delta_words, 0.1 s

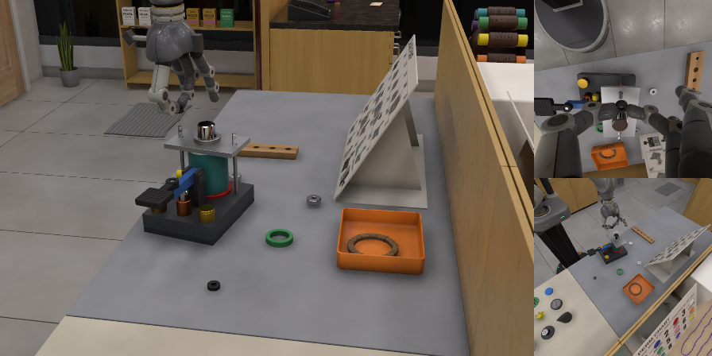R -182 415 1222, 2 100 4, 39 -5 92, 13, tips 0 -21 158, 30 95 176, 0 15 160, -30 95 176. Base. Camera 625, -1 42 91, 100 2 0

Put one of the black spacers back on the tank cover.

R right 1 down 12 tipaway 0 close 13t500504498i500500500m500493497r500500500 B500500500
